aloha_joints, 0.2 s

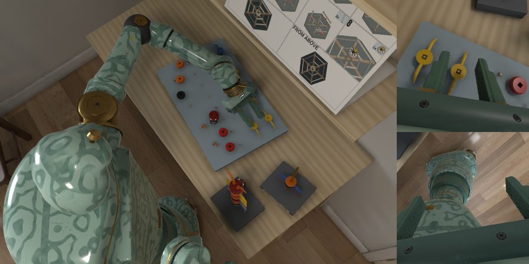R joints 117 46 -80 139 -101 117 -123, 282 -159 293, 0 0 -100, 0 -100 0, 110. L joints 79 74 -97 104 -74 34 -56, 497 294 82, 41 -59 -69, -82 -58 0, 36. Torso joints 338. Base. Camera 380 -198 1187, -6 40 -92, 99 -10 -11
[1.380, 1.289, -1.688, 1.807, -1.300, 0.589, -0.984, 0.33, 2.039, 0.802, -1.398, 2.431, -1.768, 2.034, -2.151, 1.00, 0.338, 0.000, 0.000, 0.000]

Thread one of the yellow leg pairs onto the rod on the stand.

[1.361, 1.271, -1.695, 1.790, -1.304, 0.571, -0.983, 0.33, 2.039, 0.803, -1.398, 2.431, -1.769, 2.034, -2.152, 1.00, 0.338, 0.000, 0.000, 0.000]
